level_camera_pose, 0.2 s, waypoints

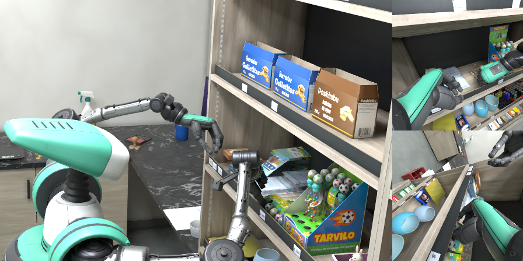R 228 728 1664, 55 82 15, -28 1 96, 11, tips 15 27 125, 15 63 125, 7 43 73, -10 40 65, -21 39 59. L 85 621 1790, 37 81 -46, -93 30 -22, 5, tips 15 -37 125, 21 -57 125, 4 -57 125, -13 -57 122, -28 -60 109. Base. Camera 745, 2 30 95, 100 -5 0
R557682666555582515472501596011t500500500i500500500m500500500r500500500l500500500 L521655697537581454407530478005t500500500i500500500m500500500r500500500l500500500 B500500500

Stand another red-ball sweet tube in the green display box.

R557682666555582515472501596009t500501500i500498500
